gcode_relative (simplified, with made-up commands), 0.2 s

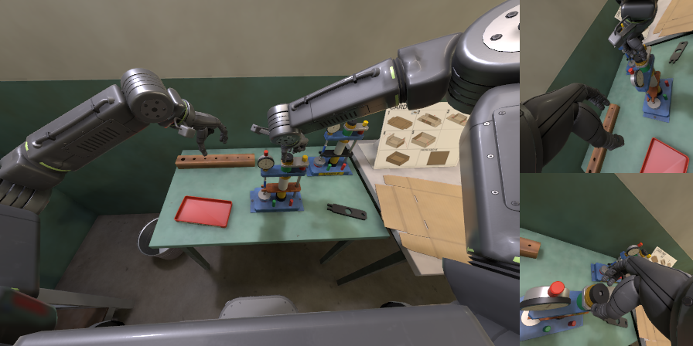R 534 -118 290, 0 0 -100, 81 -58 0, 41, tips 13 12 104, 20 65 105, 5 66 105, -8 34 55, -18 33 49. L 508 105 363, 0 0 -100, -76 65 0, 56, tips 13 -5 105, 20 -73 105, 5 -73 105, -8 -33 55, -18 -33 50. Base. Head -3 50. Camera 131 -3 688, 64 -3 -77, -5 -100 0

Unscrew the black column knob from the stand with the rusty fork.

T1 G91 G1 X0.2 Y-0.3 Z-3.4 A0.0 B0.0 C0.0 S33.2
T1 M100 (thumb) 0.1 2.5 0.0
T1 M100 (index) 0.0 -1.6 0.0
T1 M100 (middle) 0.0 -3.0 0.0
